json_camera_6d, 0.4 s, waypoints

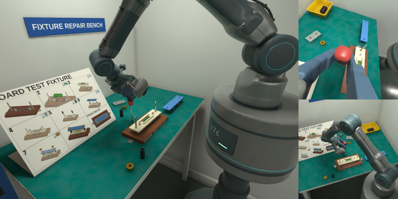R -80 -17 795, 36 46 81, 83 24 -51, 32. Base. Camera 483, 0 -90 -43
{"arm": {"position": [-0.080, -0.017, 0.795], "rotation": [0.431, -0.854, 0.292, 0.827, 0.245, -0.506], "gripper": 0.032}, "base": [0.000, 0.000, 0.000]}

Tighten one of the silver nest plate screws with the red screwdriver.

{"arm": {"position": [-0.080, -0.013, 0.798], "rotation": [0.516, -0.687, 0.512, 0.826, 0.242, -0.509], "gripper": 0.029}, "base": [0.000, 0.000, 0.000]}
